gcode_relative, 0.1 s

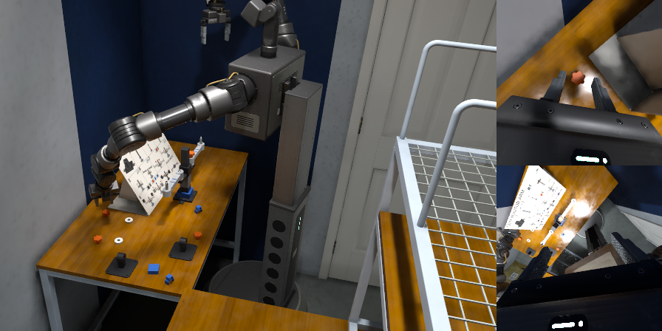R 331 -80 1481, 0 0 -100, -40 -92 0, 110. L 539 437 876, 33 -27 -91, -63 -78 0, 47. Base. Camera -619 1626 2013, 35 -79 -50, -89 -44 7

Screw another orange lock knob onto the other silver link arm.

G4 P0
